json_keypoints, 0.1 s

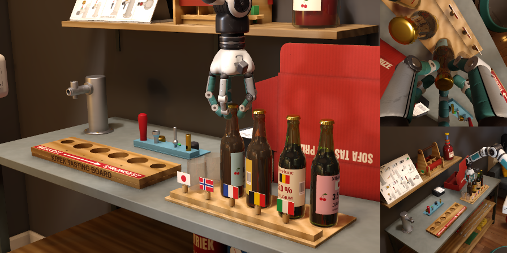R 638 -319 221, 0 0 -100, 23 97 0, 34, tips 0 -25 147, 24 -8 147, 15 20 147, -14 20 147, -24 -8 147. Camera -522 -933 510, 82 52 -24, 53 -85 -2
{"arm": {"points": [638.4, -319.9, 341.3, 632.0, -345.6, 221.2, 644.2, -293.4, 221.4], "thumb": [0.0, -25.1, 146.7], "index": [24.1, -7.6, 146.5], "middle": [14.5, 20.1, 146.6], "ring": [-14.3, 20.1, 146.7], "little": [-24.1, -7.6, 146.5]}}

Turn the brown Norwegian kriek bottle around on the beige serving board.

{"arm": {"points": [638.1, -320.0, 338.7, 632.8, -341.8, 218.6, 643.2, -297.5, 218.8], "thumb": [0.0, -20.1, 146.7], "index": [19.1, -6.6, 146.5], "middle": [11.5, 16.1, 146.6], "ring": [-11.3, 16.1, 146.7], "little": [-19.1, -6.6, 146.5]}}
